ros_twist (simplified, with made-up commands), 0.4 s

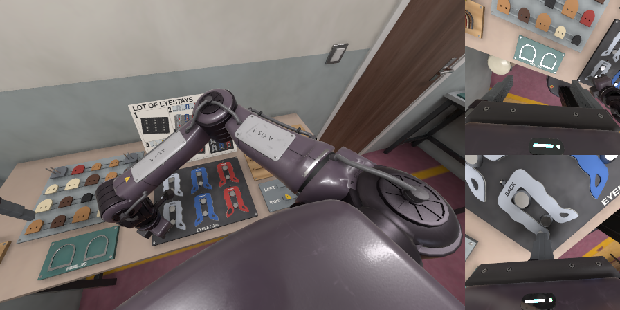R 356 108 20, 0 0 -100, -86 -50 0, 0. L 444 362 274, 0 0 -100, 0 -100 0, 110. Base. Head -31 53. Camera 117 -37 633, 52 -32 -80, -52 -85 0

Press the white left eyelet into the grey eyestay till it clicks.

right_twist: {linear: {x: 0.001, y: 0.000, z: 0.026}, angular: {x: 0.00, y: 0.00, z: 0.00}}
right_gripper: {position: 0.000}
left_twist: {linear: {x: 0.002, y: 0.001, z: -0.001}, angular: {x: 0.00, y: 0.00, z: 0.00}}
left_gripper: {position: 0.110}
cmd_vel: {linear: {x: 0.000, y: 0.000}, angular: {z: 0.000}}
head: {pan: 0.00, tilt: 0.00}
